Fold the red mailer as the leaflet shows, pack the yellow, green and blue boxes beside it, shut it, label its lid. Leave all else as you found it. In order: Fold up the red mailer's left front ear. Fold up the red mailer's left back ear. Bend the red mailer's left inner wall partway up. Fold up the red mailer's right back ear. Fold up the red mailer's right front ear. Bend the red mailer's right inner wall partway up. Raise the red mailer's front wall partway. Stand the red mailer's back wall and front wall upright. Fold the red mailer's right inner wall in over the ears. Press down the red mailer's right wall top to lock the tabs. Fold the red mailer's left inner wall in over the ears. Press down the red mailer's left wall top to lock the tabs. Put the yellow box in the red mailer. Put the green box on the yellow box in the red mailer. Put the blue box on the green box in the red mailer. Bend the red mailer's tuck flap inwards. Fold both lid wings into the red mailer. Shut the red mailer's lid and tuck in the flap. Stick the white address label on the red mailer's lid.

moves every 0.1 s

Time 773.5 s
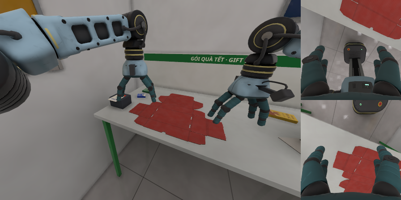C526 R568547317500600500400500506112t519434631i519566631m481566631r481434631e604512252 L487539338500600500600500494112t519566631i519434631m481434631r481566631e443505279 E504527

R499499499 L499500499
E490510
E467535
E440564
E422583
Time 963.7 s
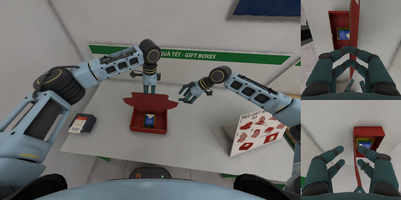C551 R548613347455588518484512402029t519477631i519523631m481523631r481477631e616564274 L499599343500600501510499600000t519501628i519492630m481495630r481504629e433553305 E500552

L496530474t500483492i500530482m500527483r500474483
L497533483t500487495i500526486m500522488r500479488
L498533489t500490496i500520490m500516492r500484492
L498531492t500495498i500513494m500511495r500490496
L498529494t500498500i500510496m500507498r500494498
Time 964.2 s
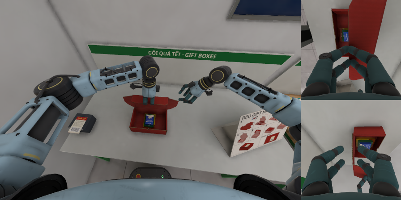C551 R548613346455588518484512402029t519477631i519523631m481523631r481477631e616564273 L499611335500600500510500600000t519500629i519490632m481494630r481505630e429558303 E500552

L499527498m500507497
L500525502t500498499r500493497
L500521504t500497498i500512495m500509496
L500516504t500496497i500513494m500510495r500492496
L500510503t500494497i500516493m500512494r500490495
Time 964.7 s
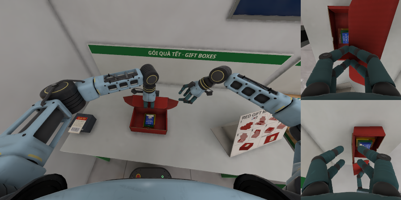C551 R548613346455588518484512402029t519477631i519523631m481523631r481477631e616564273 L499620336500600500510500600000t519502630i519490632m481493631r481504630e429563302 E500552

Lt500493497i500517492m500514494r500489495
L499497497t500493496i500518491m500515493r500488494
L498486491t500492496i500519491m500516492r500487493
L497470489t500491495i500520490m500517491r500485492
L498454491t500493497i500517492m500514493r500488494e496477503
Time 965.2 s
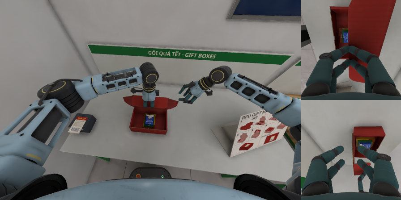C551 R548613346455588518484512402029t519477631i519523631m481523631r481477631e616564273 L499617334501600500510500600000t519501630i519491632m481494631r481505630e428562302 E500552

L489450496t500501500i500506497m500503498r500498499
L475460501i500505497r500499499
L455474506500499497500
R498499499 L437485512501499493500
L424494518502499487500m500503499
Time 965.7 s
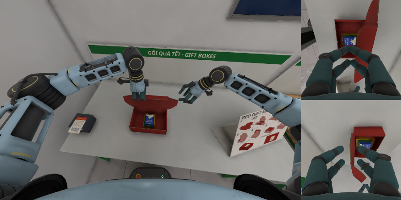C551 R548613346455588518484512402029t519477631i519523631m481523631r481477631e615563273 L484601336506600501509498600000t519504630i519491631m481493630r481506630e416555300 E500552

R498499499500500500500 L418503521504499480500
L420512525505499476500
L426519530506498474500
L440524534506498475500i500505498
L459528535506498479500e484515479
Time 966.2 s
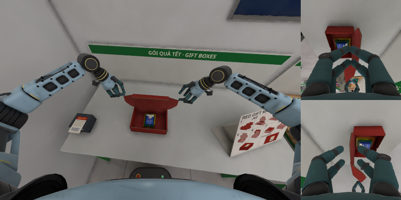C551 R548612346455588518484512402029t519477631i519523631m481523631r481477631e616564273 L455608349539592508505490599000t519504630i519491631m481493631r481506630e392562282 E500552

L478525528505499485500e497511494
L491516517503499492500
Lt500500499
hold
hold
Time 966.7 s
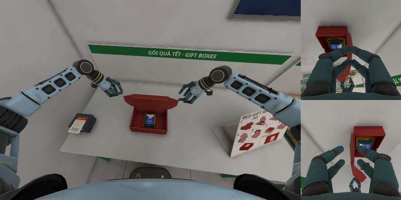C551 R548612346455588518484512402029t519477631i519523631m481523631r481477631e616563273 L451613354548587511503486599000t519504629i519491631m481493631r481506630e390564279 E500552

Lt500499500i500504498
hold
hold
L501499499
L502499499
hold
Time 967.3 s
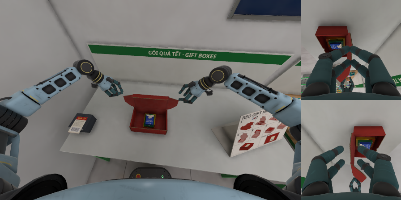C551 R548612346455588517484512402029t519477631i519523631m481523631r481477631e616563273 L452613354548587511502486599000t519504630i519491631m481493631r481506630e390564280 E500552

Lr500497499
hold
hold
R494511501 L506511500t500501500i500502498m500502499r500499499
R488523502501500500500 L513523501t500509501i500495499m500494500r500506500
R483533504502500500500e490511510 L518532502t500518501i500487500m500486500r500514500
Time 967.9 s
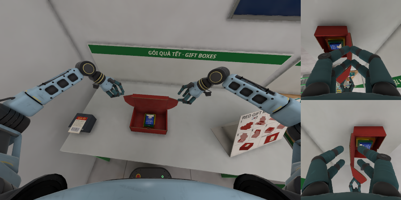C551 R547616347455588518484512402029t519477631i519523631m481523631r481477631e615565274 L454616355548587511503486599000t519506630i519490630m481492631r481507630e392566281 E500552

R483535505503500500500 L519534503501501499500t500518501i500485501m500484501r500516501
R484533504 L518532502
R486528503502500500500 L515528501
R491518501 L510518500t500501500i500498500
hold
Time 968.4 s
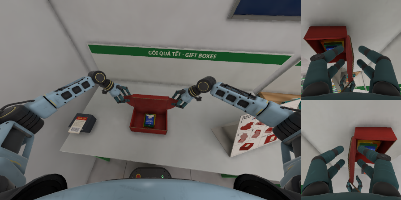C551 R540628349455587520485514402029t519477631i519523631m481523631r481477631e611570277 L460629356549587511503485599032t519524631i519476631m481477631r481523631e396571283 E500552

R499502499
Lt500499500i500501500
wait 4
L499499499
hold
hold
hold
Rt500505500i500494500m500495500r500505500 Lt500495500i500506500m500506500r500495500
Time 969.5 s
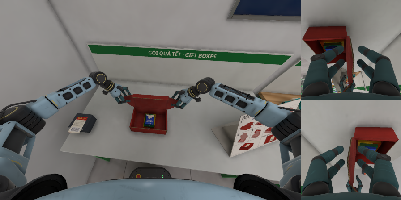C551 R540629349455587520484514402029t519477631i519523631m481523631r481477631e611570277 L461629356549587511503485599030t519523631i519477631m481477631r481523631e397572283 E500552

hold
Rt500505500m500495500r500505500 L500499498t500495500i500506500m500506500r500495500
Rt500505500i500494500m500495500r500505500 Lt500495500i500506500m500506500r500495500
Rt500505500i500495500m500495500r500505500 Lt500495500i500506500m500506500r500495500
Rt500505500i500494500m500495500r500505500 Lt500495500i500506500m500506500r500495500
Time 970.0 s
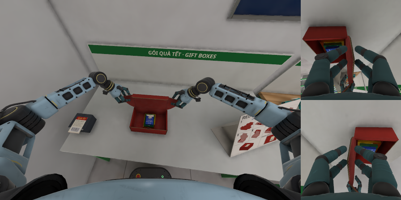C551 R540629349455587520484514402014t519485631i519515631m481516631r481484631e611570277 L461629356549587511503485599014t519515631i519485631m481485631r481516631e397572283 E500552

Rt500505500i500494500m500495500r500505500 Lt500495500i500506500m500506500r500495500
Rt500505500i500494500m500495500r500505500 Lt500495500i500506500m500506500r500495500
Rt500505500i500494500m500495500r500505500 Lt500495500i500506500m500506500r500495500
Rt500505500i500494500m500495500r500505500 Lt500495500i500506500m500506500r500495500
Rt500501500i500498500m500495500r500505500 Lt499500500i500501500r500495500
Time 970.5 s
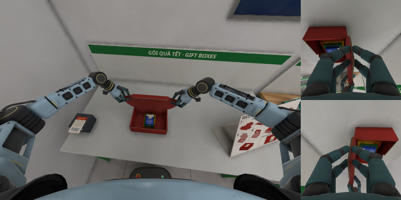C551 R540629349455587520484514402001t519491631i519508632m481510631r481490631e611570277 L461629356549587511503485599001t519509631i519492632m481492632r481510631e397572283 E500552

Rt500499500i500499499m500495500r500500499 Lt500496498i500507497m500507497r500494498
Rt500508496i500487493m500490495r500511494 Lt500488494i500519490m500518490r500483491
Rt500516492i500476486m500480488r500523487 Lt500481489i500529481m500528481r500473482
Rt500522487i500469479m500472480r500531480 Lt500480488i500530479m500529479r500471480
Rt500521488i500470480m500473482r500530481 Lm500529480
Rt500520489 Lt500481489i500529480
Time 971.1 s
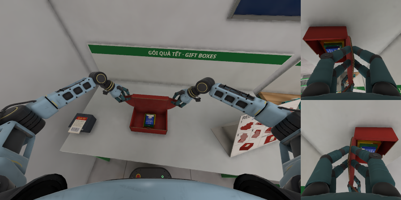C551 R540629349455587520485514402000t519493630i519506631m481505630r481493630e611570277 L461629356549587511503485599000t519507630i519495631m481495631r481508631e397572283 E500552

Lm500528481
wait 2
R500499497499504500500 L499499497499495500500
R499499495498509500500 L499499495498490500500
R499499492496514501500 L500499492496485500500
R498499490495517502500 L500499490494482499500
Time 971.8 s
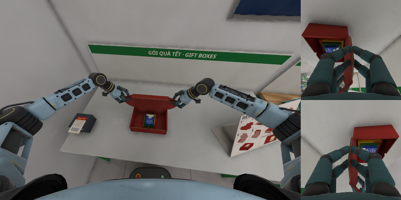C551 R540629348456587522477512404000t519493630i519506631m481505630r481493630e611570276 L461629355548587514495487599000t519508630i519495631m481495631r481508631e395571282 E500552

R497499489494520503500 L501499488493480499500
R496500489493522503500 L501500488492478498500
R495500489493523504500 L502500488492478497500
R495500489493523505500 L503500488492477497500
R494500489494523505500 L505500488493477496500e494497495
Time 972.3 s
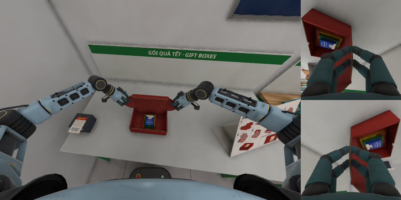C551 R538629344460588527445501416000t519493630i519505631m481506631r481494630e613570275 L461629351545587519462499592000t518508630i519495631m481494631r481507630e392571279 E500552

R493500490494523506500i500471481m500472481r500527482 L505500489493477495500
R492500491494523506500 L506500489493477494500
R491500492494523507500 L507500490493477494500
R491500492495523508500 L508500490493477494500m500530480r500473483
R490500493496523508500 L508500491494478493500
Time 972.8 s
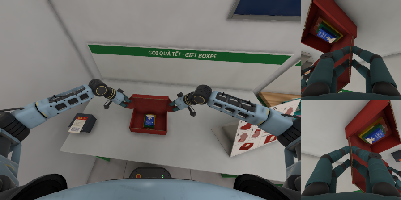C551 R535629341462587533422489439000t519493630i519506631m481507631r481494630e613571273 L464629347543586525434511574000t518507630i519495631m481494631r481507630e390570276 E500552

R490500493497523508500 L509500491495478492500
R489500493498523508500e500504498 L509500491497478492500
R489502492501522509500 L509502490499477491500t500482491m500530479
R489504490505522509500 L510503488502477491500
R489505487508521509500 L510505485506478490500
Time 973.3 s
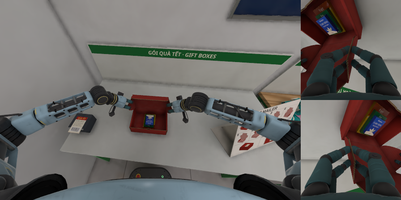C551 R531630338466583545408480467000t519494630i519506631m481507631r481494630e613574272 L467630343542582538415521549000t518507629i519494631m481494631r481507630e388572273 E500552

R488506486511520509500t500518490i500469479m500470479r500525484 L509507484508480489500
R489508486513518509500 L508508484511482489500
R490509486515516509500 L508509485512485489500
R491510486516514507500 L507511484514487490500
R492512486518511506500 L506512484516489491500
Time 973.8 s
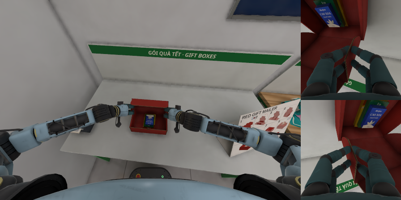C551 R527633333471568567405474485000t519494629i519507631m481507631r481495629e612583266 L470633338541568561409527532000t518507629i519494631m481494631r481506630e386578264 E500552

R495514485519507503500 L504514484519493493500
R496515485521504501500 L502516484520496495500
R498517485521501499500 L500518485521499497500
R498518485522500499500 L500519486521500497500t500484492i500530479m500531478r500475484
R499518487521500498500 L500519487521500498500
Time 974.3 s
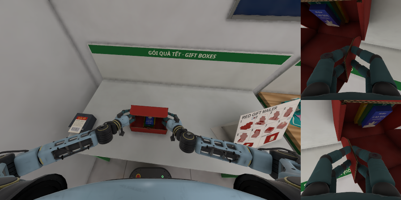C551 R526639328474548583404477483000t519494629i519507631m481507631r481495629e610592257 L471638333541548578409524534000t518506629i519494631m481493632r481506630e387588251 E500552

R499518488520500498500 L500519488520500498500
R498517489518499498500 L499518489518500499500e516524468
R499516491517499499500t500517492r500525485 L499517491516500499500m500532477
R499515492515499499500 L499516493515500499500
R499513494513499499500 L500515494513500499500
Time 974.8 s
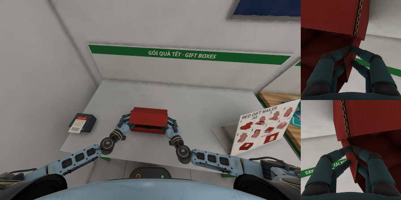C551 R526646324475525593404484478000t519494630i519507631m481507631r481494630e605599251 L470645329542524587409516539000t518507629i519494631m481493631r481506629e393598239 E500552

R499511495511499499500 L500512495511500499500i499531478r499475485
R499508496509500499500i500468477m500469478r500524485 L500509496508501499500e509508496
L500506497
hold
L500501498501500500500
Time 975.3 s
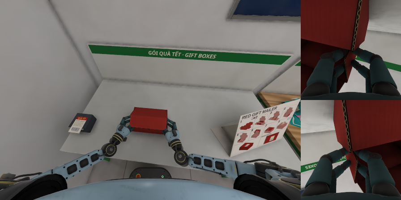C551 R525648323475516595404487477000t519494630i519507632m481507631r481494630e602602249 L470648328543516589410513541000t518507629i519494631m481493631r481506629e396601236 E500552

hold
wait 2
Rt500509497i500482491m500483491r500513494
Rt500501500i500500499m500501500r500501500
Rt500498500i500502500m500502500r500498500
Rt500496500i500504500m500504500r500496500
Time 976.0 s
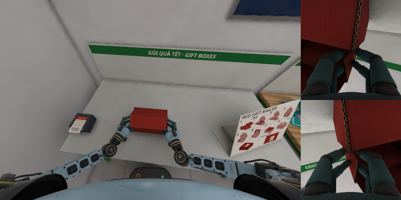C551 R525648323475516595404487477000t519493630i519510632m481510632r481493630e602602249 L470648328542515589410513541000t518507629i519494631m481493631r481506629e396601236 E500552

Rt500488500i500511499m500510499r500489500 Lt501485493m499532476r499476486
Rt500485500i500513498m500511499r500485500
Rt500485500i500509499r500487500 Li499531477m499532476r499476486
Rt500492501m500504500r500494501
Rt500500501r500499501
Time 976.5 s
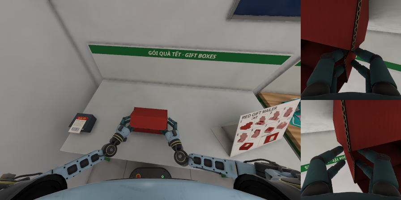C551 R525648323475516595404488476029t519475630i519521631m481520631r481478630e602602250 L470648328542515589410513541000t519507629i519494631m481493631r481506629e397601236 E500552

Rt500504500
Rt500504500
Rr500501500
hold
Li499532476m499533475r499476486
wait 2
R504499487t500493500i500507500m500508500r500493500
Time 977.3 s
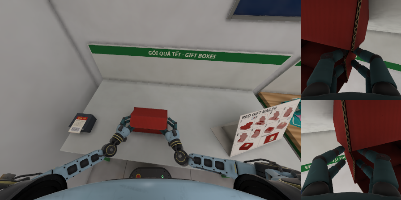C551 R525648323475516595404488477026t519479631i519521631m481521631r481479631e602602250 L470648328542516589410513541000t519507629i519494631m481493631r481506629e397601236 E500552

R508497475
R518496471t500494500
R529495477m500503500 Li499532476
R544495491e529471495 Li499532476
R553493504498500499500e532464499 Li499532476m499533474r499477487
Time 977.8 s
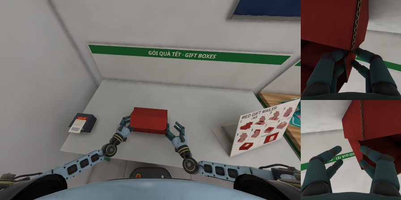C551 R536647315475517595404488476039t519472631i519528631m481528631r481472631e609596246 L470648328542516589410513541000t519507630i519494631m481493631r481506629e397601237 E500552

R548490519486505497500e529462505
R534488528471510494500e522466511
R518486533460514492500e511475522
R506486533455514491500e500486535 L500500500
R497486533451513491500
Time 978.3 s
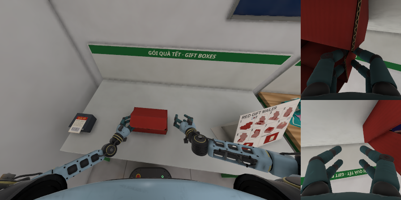C551 R549643328493558581400492498039t519472631i519528631m481528631r481472631e617583252 L470648328542516589410513541000t519507630i519494631m481494631r481506630e396601237 E500552

R492484533448512492500
R483478532445508495500
R472472530443504499500
R458472526451501503500 Lt500486494r499477487
R447477523462499504500
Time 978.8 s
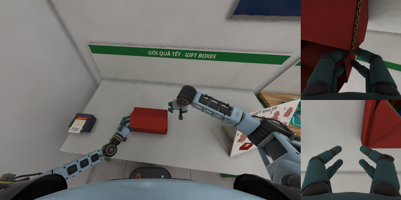C551 R540635340503598522400501510039t519472631i519528631m481528631r481472631e602584279 L470648328542516589410513541000t519507630i519494631m481494631r481506630e396601236 E500552

R436487519475499503500
R428497518485499502500
R426503516491500501500
R431506515494500501500
R445510510
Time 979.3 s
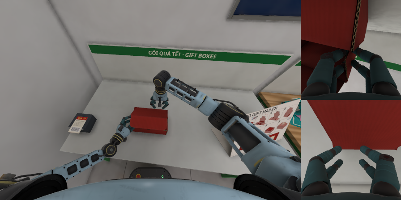C551 R514634347500600501400500509039t519472631i519528631m481528631r481472631e572583296 L471648328542516589410513541000t519507630i519494631m481493631r481506630e397601236 E500552

R461515505 Li499532475m499534473r499478488
R477519500500501500500
R490522496
R497517495
hold
